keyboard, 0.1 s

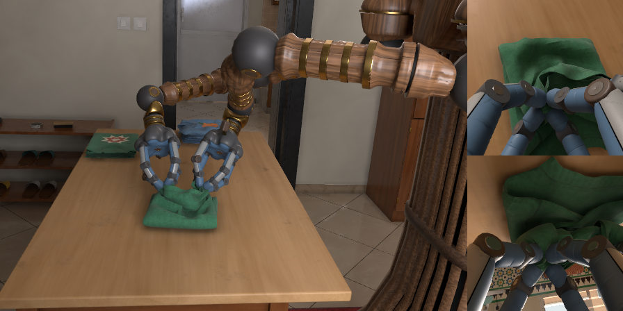R -166 513 1209, 24 71 -66, 72 -59 -37, 9, tips 0 -16 174, 14 -1 173, -1 13 174, -13 -2 173. L -56 511 1209, -34 68 -66, -65 -67 -35, 7, tips 0 15 174, 13 2 173, 0 -12 173, -13 0 172. Base. Camera 584, 2 33 94, 100 -5 0

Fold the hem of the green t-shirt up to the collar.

R> f4 w1 x9 L> f3 w1 k1 x7
